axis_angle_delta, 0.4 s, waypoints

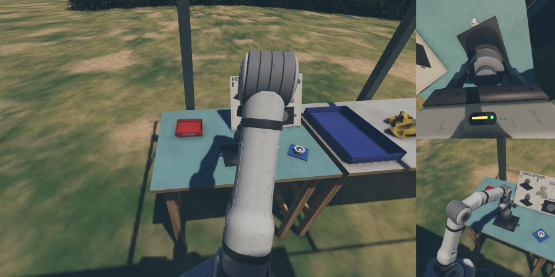R 502 -358 153, -1 -1 -100, -75 66 0, 82. Camera -2 109 668, 67 -37 -65, -48 -88 0

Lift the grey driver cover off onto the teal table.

position: 0.0 0.0 0.0; rotation: -0.25 -0.09 0.96 0.3; gripper: 4.1
